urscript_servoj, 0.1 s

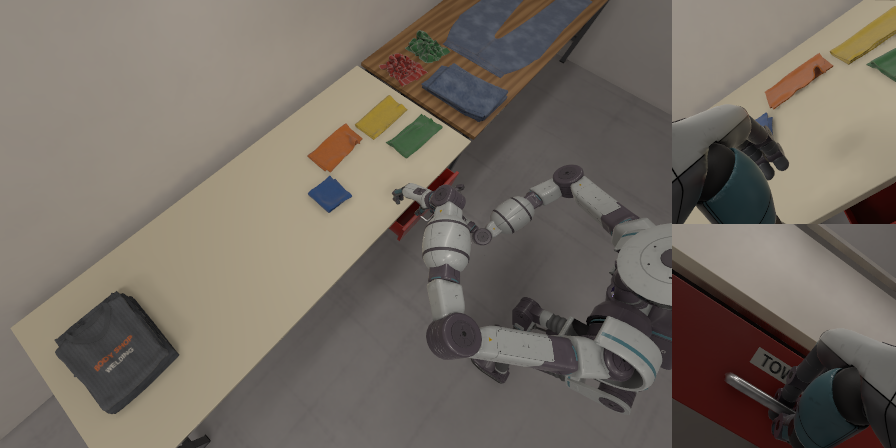R joints 93 43 -104 106 -44 -78 117, 786 -128 664, 82 -1 -57, 57 -1 82, 0, tips 22 51 152, 32 63 154, 6 59 152. L joints 139 40 -100 101 65 -70 67, 849 112 969, 3 1 -100, -100 0 -3, 67, tips 21 -15 153, 30 -102 155, 6 -101 155. Torso joints 305. Base. Camera 645 815 2178, 27 -33 -90, -74 -67 2
servoj([1.6224, 0.7532, -1.8207, 1.8538, -0.7726, -1.3571, 2.0389]) # right
rq_move(255) # right
set_thumb([0.022, 0.051, 0.152]) # right
set_index([0.032, 0.063, 0.154]) # right
set_middle([0.006, 0.059, 0.152]) # right
servoj([2.4307, 0.7023, -1.7428, 1.7604, 1.1399, -1.2172, 1.1632]) # left
rq_move(112) # left
set_thumb([0.021, -0.015, 0.153]) # left
set_index([0.030, -0.102, 0.155]) # left
set_middle([0.006, -0.101, 0.155]) # left
set_torso([0.305])
set_base([0.000, 0.000, 0.0000])

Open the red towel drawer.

servoj([1.6089, 0.7680, -1.8298, 1.8951, -0.7888, -1.3852, 2.0234]) # right
set_thumb([0.026, 0.082, 0.137]) # right
set_index([0.029, 0.041, 0.143]) # right
set_middle([0.007, 0.054, 0.148]) # right
servoj([2.4297, 0.7032, -1.7437, 1.7630, 1.1380, -1.2172, 1.1653]) # left
rq_move(113) # left
set_thumb([0.021, -0.014, 0.153]) # left
set_middle([0.006, -0.101, 0.154]) # left
set_torso([0.306])
set_base([0.000, 0.000, -0.0002])
